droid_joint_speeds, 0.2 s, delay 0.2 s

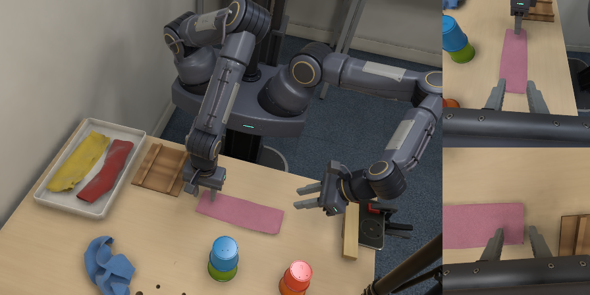R joints -59 72 -52 94 48 48 -8, 456 8 36, 0 4 -100, 2 -100 -4, 41. L joints 71 59 76 93 -33 72 -82, 450 267 146, 0 -71 -71, -100 -1 0, 33. Torso joints 445. Base. Camera 1049 193 988, -63 -16 -76, -31 95 6

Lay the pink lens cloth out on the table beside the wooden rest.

[0.01, 0.10, 0.00, -0.01, 0.11, -0.03, -0.07, 0.63, 0.00, 0.00, 0.00, 0.00, 0.00, 0.00, 0.00, 0.70, 0.002, 0.000, 0.000, 0.00]
